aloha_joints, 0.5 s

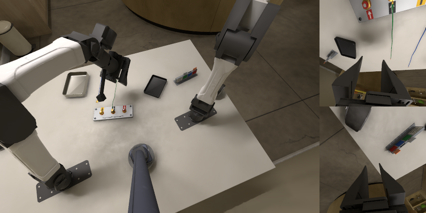R joints -57 7 102 72 75 -32, 222 -510 102, 21 14 -97, 39 89 22, 33. L joints 51 22 84 50 85 5, 319 -42 100, 19 -36 -91, 74 67 -11, 53. Camera -104 -28 625, 41 -20 -89, -45 -89 0
[0.882, 0.383, 1.465, 0.877, 1.491, 0.086, 0.71, -0.993, 0.115, 1.778, 1.250, 1.314, -0.563, 0.44]

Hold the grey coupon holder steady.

[1.061, 0.582, 1.260, 0.741, 1.498, 0.000, 0.71, -0.937, 0.005, 1.920, 1.188, 1.231, -0.353, 0.44]
